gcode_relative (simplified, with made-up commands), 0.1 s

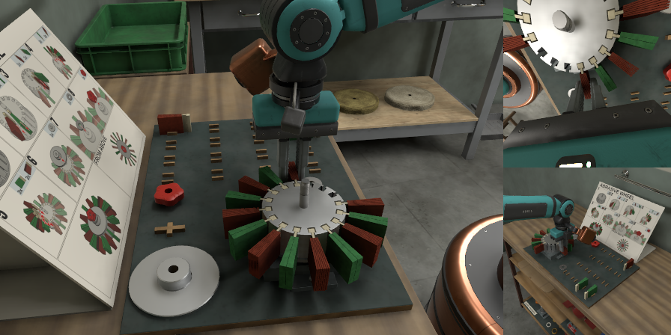R 706 134 76, 0 0 -100, 99 12 0, 13. Camera 755 647 441, 2 -82 -57, -100 -1 -1

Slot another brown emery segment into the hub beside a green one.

G91 G1 X0.0 Y0.1 Z-0.4 A0.0 B0.0 C0.0 S28.4
